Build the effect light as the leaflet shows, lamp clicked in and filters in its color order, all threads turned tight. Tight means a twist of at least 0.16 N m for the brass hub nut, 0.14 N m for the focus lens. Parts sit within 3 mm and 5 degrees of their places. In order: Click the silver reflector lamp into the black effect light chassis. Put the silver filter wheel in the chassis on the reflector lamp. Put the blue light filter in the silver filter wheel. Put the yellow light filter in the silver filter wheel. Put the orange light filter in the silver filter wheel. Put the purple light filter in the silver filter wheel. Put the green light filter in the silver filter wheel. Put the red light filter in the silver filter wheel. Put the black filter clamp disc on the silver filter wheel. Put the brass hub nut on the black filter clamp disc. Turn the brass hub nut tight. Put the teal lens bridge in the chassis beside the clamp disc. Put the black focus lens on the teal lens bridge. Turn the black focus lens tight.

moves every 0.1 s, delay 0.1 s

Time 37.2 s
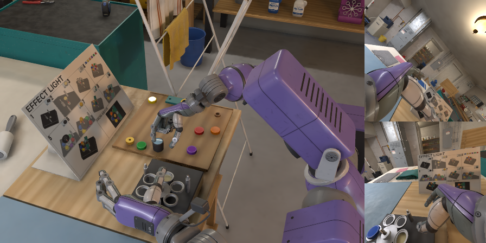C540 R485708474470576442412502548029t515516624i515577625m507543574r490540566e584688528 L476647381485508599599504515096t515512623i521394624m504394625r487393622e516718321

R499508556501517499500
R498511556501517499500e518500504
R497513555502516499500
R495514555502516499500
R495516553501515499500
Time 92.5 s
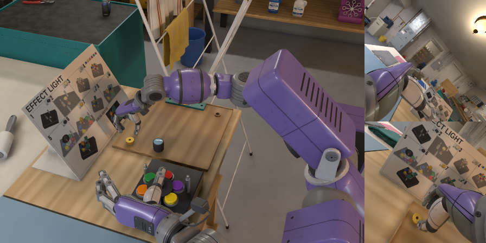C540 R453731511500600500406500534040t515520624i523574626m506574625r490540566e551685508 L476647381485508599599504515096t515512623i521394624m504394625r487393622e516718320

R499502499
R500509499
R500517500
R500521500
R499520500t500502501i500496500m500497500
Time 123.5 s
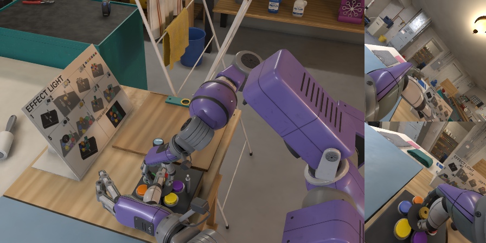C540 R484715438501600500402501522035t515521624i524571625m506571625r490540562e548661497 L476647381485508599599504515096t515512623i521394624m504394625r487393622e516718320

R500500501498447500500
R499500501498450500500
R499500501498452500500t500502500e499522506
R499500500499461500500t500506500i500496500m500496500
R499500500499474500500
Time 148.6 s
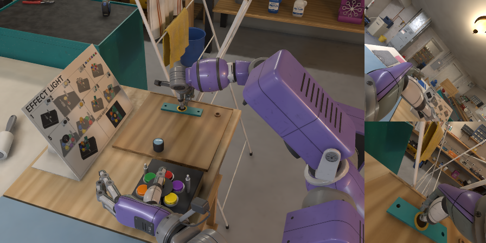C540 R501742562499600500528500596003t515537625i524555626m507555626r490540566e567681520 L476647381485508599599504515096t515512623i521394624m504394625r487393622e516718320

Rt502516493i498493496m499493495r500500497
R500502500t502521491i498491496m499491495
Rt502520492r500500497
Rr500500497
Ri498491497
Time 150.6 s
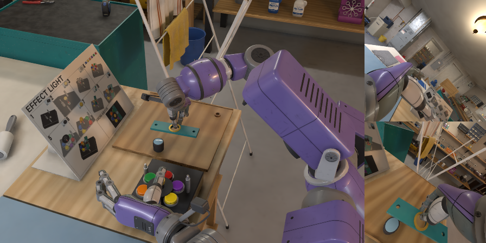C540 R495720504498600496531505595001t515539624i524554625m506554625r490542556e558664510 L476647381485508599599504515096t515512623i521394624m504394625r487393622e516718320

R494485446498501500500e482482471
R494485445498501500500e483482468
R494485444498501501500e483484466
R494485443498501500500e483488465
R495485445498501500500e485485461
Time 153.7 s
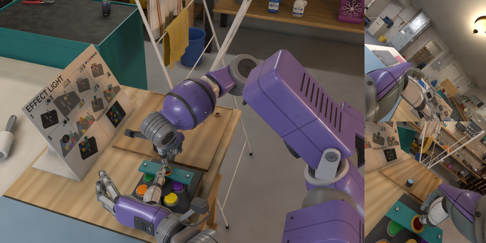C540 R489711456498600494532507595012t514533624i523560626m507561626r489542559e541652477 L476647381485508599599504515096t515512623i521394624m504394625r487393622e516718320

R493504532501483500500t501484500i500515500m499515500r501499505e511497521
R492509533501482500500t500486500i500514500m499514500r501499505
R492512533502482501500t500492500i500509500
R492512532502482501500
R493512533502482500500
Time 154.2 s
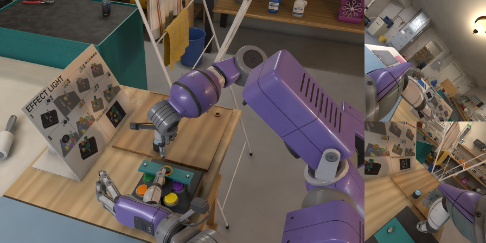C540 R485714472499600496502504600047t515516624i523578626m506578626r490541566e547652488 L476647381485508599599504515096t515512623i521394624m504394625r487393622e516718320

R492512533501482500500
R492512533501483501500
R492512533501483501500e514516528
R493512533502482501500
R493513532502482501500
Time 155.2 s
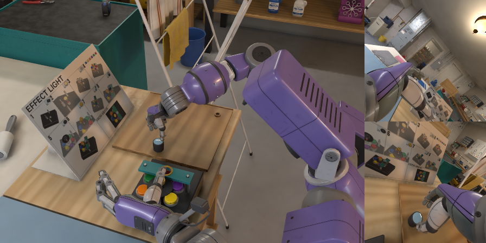C540 R479725501500600500450500586048t515516624i523578626m506579626r490541566e560662510 L476647381485508599599504515096t515512623i521394624m504394625r487393622e516718320

R499500499500500501500
hold
hold
R500509500
R501518500
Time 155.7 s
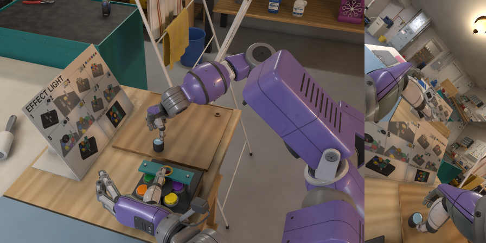C540 R479725501500600500449500586048t515516624i523578626m506579626r490541566e560662511 L476647381485508599599504515096t515512623i521394624m504394625r487393622e516718320

R501523500500500499500e496508500
R500519500t500504500i500497500m500497500e496506499
R500517500t500510500i500491500m500491500e498505500
R500514500t500512500i500488500m500488500
R500508500t500504499i500498499m500498499
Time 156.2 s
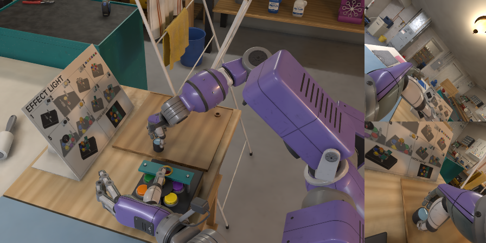C540 R479735501500600500449500586036t515521625i523573626m506573626r490541566e558666511 L476647381485508599599504515096t515512623i521394624m504394625r487393622e516718320

Rt501509498i500497499m500497498r500500498
Rt502516496i499494498m500495497r500500497
Rt502518496i499491499m500492498
Ri499491498m500492498r500500497
Rm500491498r500500497
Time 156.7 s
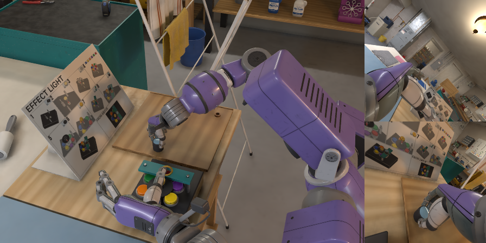C540 R479736501500600500449500586031t515525624i524571625m506571625r490541563e558667511 L476647381485508599599504515096t515512623i521394624m504394625r487393622e516718320

Ri499491498
Rm500492498r500500497
hold
Rr500501497
hold
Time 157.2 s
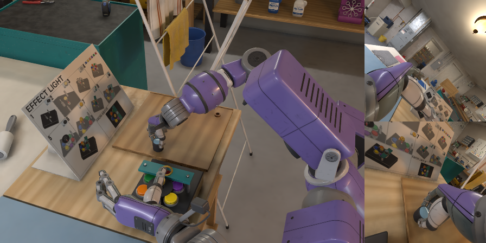C540 R479736501500600500449500586030t515525624i524570625m506570625r490541559e558667511 L476647381485508599599504515096t515512623i521394624m504394625r487393622e516718320

hold
R501487498500499500500r499501499
R501473495500498500500
R503461484500493500500
R506458471500489500500e508479497
R507460462500485500500e508478496
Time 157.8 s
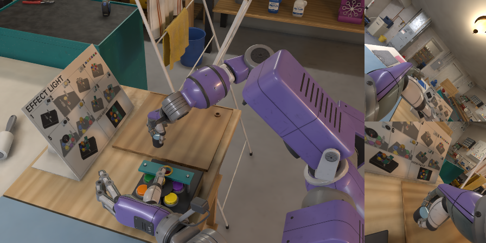C540 R480727499500600500446500584031t515525624i524570625m506570625r490542557e560663511 L476647381485508599599504515096t515512623i521394624m504394625r487393622e516718320

R508464456500483500500e505488498
R509470453499482500500
R509475452499481500500
R509478450500480500500e495497494
R510482450500480500500
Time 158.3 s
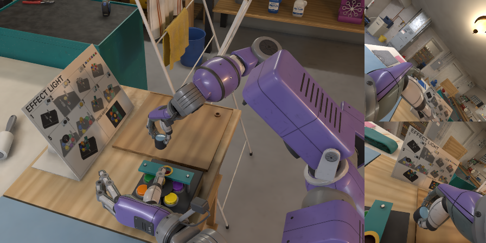C540 R484710476499600500423500564031t515525624i524570625m506570625r489542557e562656509 L476647381485508599599504515096t515512623i521394624m504394625r487393622e516718320

R510485451500481500500
R509487452499481500500
R507499463499486500500
R504510476499491500500
R501511490500496500500
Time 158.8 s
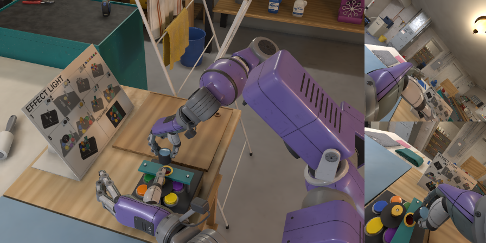C540 R488703453499600500407499537031t515525624i524570625m506570625r489542557e558655504 L476647381485508599599504515096t515512623i521394624m504394625r487393622e516718320

hold
R500500500
R501500500499500500500
hold
hold
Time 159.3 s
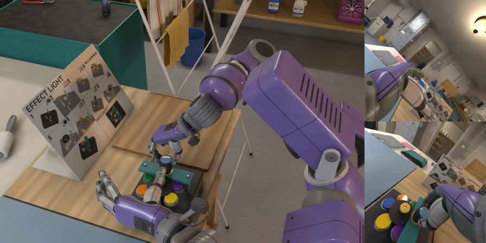C540 R489706450499600499406500533031t515525624i524570625m506570625r489542557e557656504 L476647381485508599599504515096t515512623i521394624m504394625r487393622e516718320

R499502500
R499504500
R499506500
R499505500
R500504500
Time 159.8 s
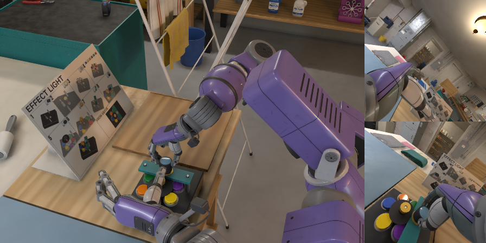C540 R488708450499600499406500534031t515525624i524570625m506570625r489542557e556657504 L476647381485508599599504515096t515512623i521394624m504394625r487393622e516718320

Rt501517495m500493498r500501499
R500501500
hold
R500501500501501500500
R499501500501506499500e497494493
R498501500501514499500
R498501500501529499500
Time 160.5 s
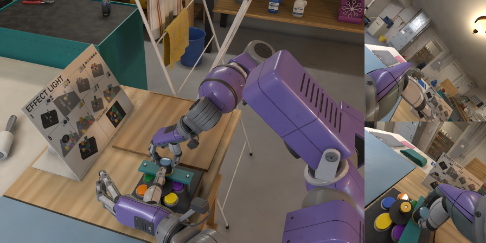C540 R488708450499600500407500536030t515525624i524570625m506570625r489543556e556656503 L476647381485508599599504515096t515512623i521394624m504394625r487393622e516718320

R499501500500543500500e478490465
R499501500500551500500
R499501501501553500500e476496457
R499501501501553500500
R499501500501554500500e480503459
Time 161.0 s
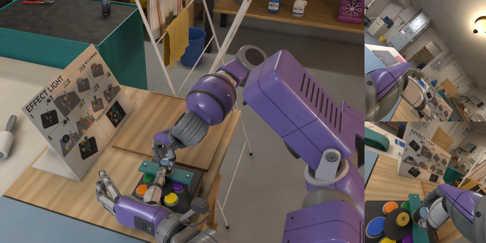C540 R488708450500600500452500588030t514524624i524570625m506570625r489543556e546652487 L476647381485508599599504515096t515512623i521394624m504394625r487393622e516718320

R500501500501553500500e485499459
R500501500501550500500t502512498i499495499m500495499e490497461
R500501500501537500500t501504500i500498500m500498500
R500501500500519500500t500499500i500501500m500501500
R500501501500499500500t500499500i500501500m500501500e501497499
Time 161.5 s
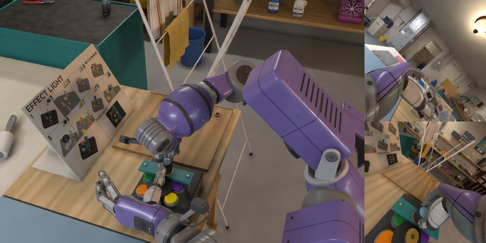C540 R488708450501600501535499594031t514524624i524570625m506571625r489543556e538653469 L476647381485508599599504515096t515512623i521394624m504394625r487393622e516718320

R500501500500481500500t500498500i500502500m500502500e507490508
R500500500500465500500t500498500i500503500m500503500
R500500500499453500500t500497500i500503500m500503500
R500499500499448500500e520487534
R500499500500446500500t500498500i500502500r500498504e520496540
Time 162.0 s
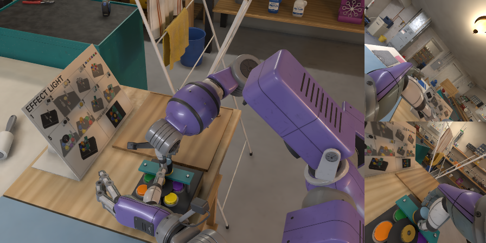C540 R488709450501600500498500600038t514521624i524573625m506574625r489543556e542649475 L476647381485508599599504515096t515512623i521394624m504394625r487393622e516718320

R500500500500448500500t501498500m500501500r500499505
R500501500499447500500r500499505e518519551
R500500500499448500500r500499505
R501500501500447500500r500499505
R501500501500447500500r501499504
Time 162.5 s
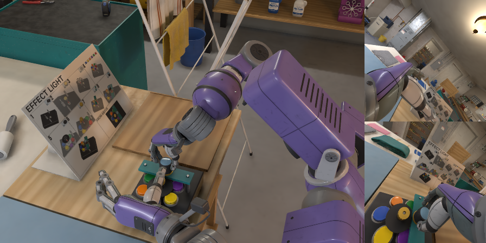C540 R488709450500600501417500556042t515518624i524575625m506576625r490542561e552653497 L476647381485508599599504515096t515512623i521394624m504394625r487393622e516718320

R500500501499448499500
R499500501499446499500r500499501
R499500501499447499500
R499501501499447499500e505524513
R499501501498451499500t500502500i500498500m500498500
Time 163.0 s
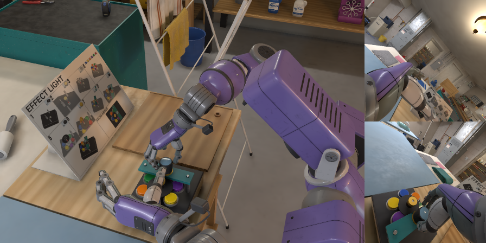C540 R488708450500600502406501466042t515518624i524575625m506576625r490540566e561665513 L476647381485508599599504515096t515512623i521394624m504394625r487393622e516718320

R499500500498462500500t500505500i500495500m500495500
R499500500499477500500m500495500
R500500499500489500500t500504500i500495500m500495500
Rt500501500i499500500m500499500
Rt500506499i499497499m500498499r500500499
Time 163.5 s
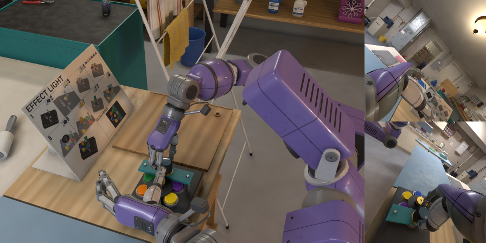C540 R488708450500600500439500421034t515522624i524571625m506571625r490540566e559673514 L476647381485508599599504515096t515512623i521394624m504394625r487393622e516718320

Rt501513497i499495499m500495498r500500497
R500500500500502500500t501516496i499492498m500493497
R500500500500519500500r500500497
R500500500500538500500t501516497i499491498m500492498r500500497e510480502
R500500500500550500500
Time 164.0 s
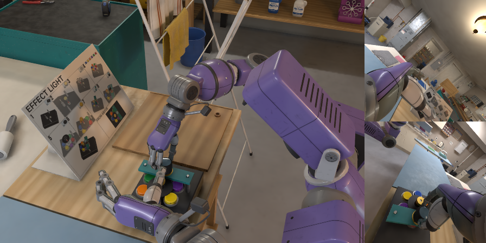C540 R488709450500600501432501426031t515524624i523570625m506570624r490540563e560672514 L476647381485508599599503515096t515512623i521394624m504394625r487393622e516718320

R500500500500552500500r500501497e502469490
R500500500500553500500t502516496r500501497
R500500499500555500500
R499500499500556501500i499493499m499493498r500501498
R499500500501557500500e474478459
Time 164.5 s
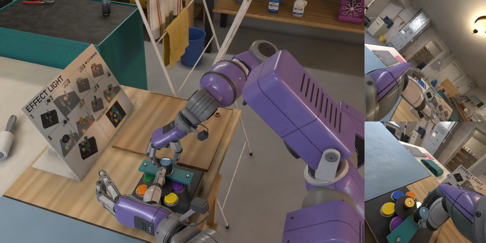C540 R488709450501600500400501509031t514523624i524569625m507569625r490541558e559658508 L476647381485508599599504515096t515512623i521394624m504394625r487393622e516718320

R500500500501559500500
R500501500501559500500t503517496r500501499e472488451
R500501499501559500500
R499500499501558500500
R499501500500558499500e479504456
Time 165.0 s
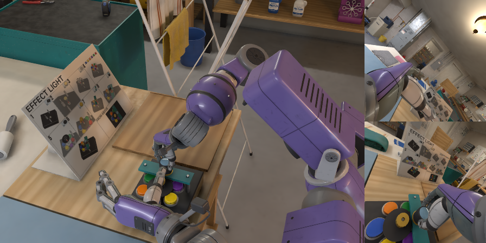C540 R488709450500600500454500589031t514523624i523569625m506569625r490543556e546651486 L476647381485508599599504515096t515512623i521394624m504394625r487393622e516718320

R500501500500558499500e484501456
R500500499500549500500t502509498i500497499m500497499e488501463
R500500499500532500500t501500500i500501500m500499500
R500500499499511500500t500499500m500501500
R500500500499491499500t501498500i500501500m500501500e503494502
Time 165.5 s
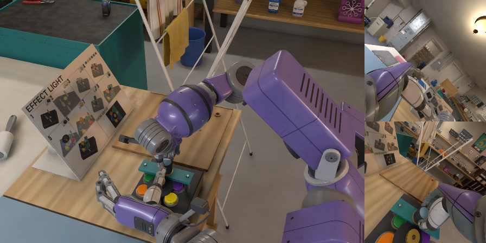C540 R488709450499600501538499593032t513523624i524570625m506570625r490543556e538653469 L476647381485508598599504515096t515512623i521394624m504394625r487393622e516718320

R500500499499473499500t501498500i500502500m500502500
R500500499500458499500t500497500i500503500m500503500
R500501499500449499500t500496500i500505500m500504500r500499504
R501500500500447500500t501497500r500499505e520490536
R501500500499447500500t501499500r500499505e520501544
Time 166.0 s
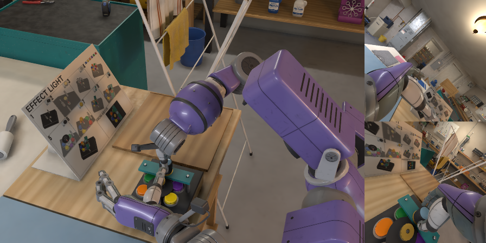C540 R488709450500600501488499599040t514519624i523573625m506574625r490542557e543649476 L476647381485508599599504515096t515512623i521394624m504394625r487393622e516718320

R501500500499448499500r500499505
R500500500499448499500r500499505e519521550
R500500500499447500500
R500500501499446500500
R500500501500447500500
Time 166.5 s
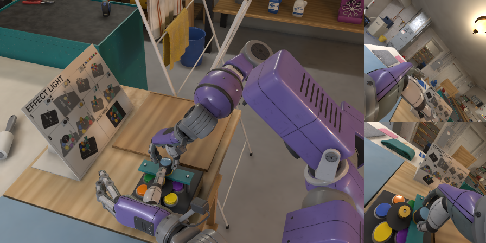C540 R488709450501600501412500548043t515518624i523576625m506575625r490541565e553654499 L476647381485508599599504515096t515512623i521394624m504394625r487393622e516718320

R500501501500447499500
R500501501499448499500e515523523
R499501501499447499500
R499500500499448499500
R499501500498456499500t500505500i500495500m501495500
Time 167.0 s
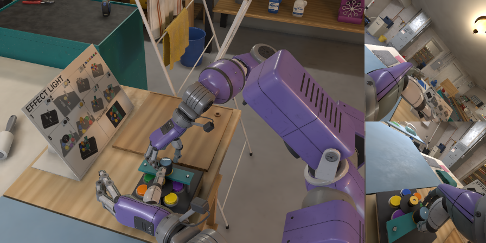C540 R488709450500600502409501458043t515518624i523576625m506575625r490541566e562666514 L476647381485508599599504515096t515512623i521394624m504394625r487393622e516718320

R499500500498469500500
R500500500499484500500t500505500i500495500m500495500
R500500500500493500500t500499500i500495500m500496500
Rt500504499i500498499m500498499
Rt501511498i500496499m500496498r500500497
